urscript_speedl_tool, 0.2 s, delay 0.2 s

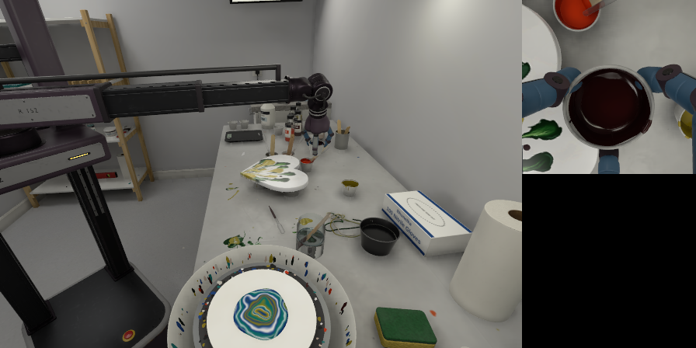R 199 384 929, 10 93 34, 71 18 -68, 48, tips 0 -32 146, 27 16 146, -29 16 147. Camera 541, -2 47 88, 100 3 0

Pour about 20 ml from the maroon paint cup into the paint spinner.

speedl(in_tool([-0.213, 0.040, -0.079, -0.05, 0.03, 0.13]), a=5)
rq_move(195)
set_thumb([0.000, 0.000, 0.000])
set_index([0.000, 0.000, 0.000])
set_middle([0.000, 0.000, 0.000])
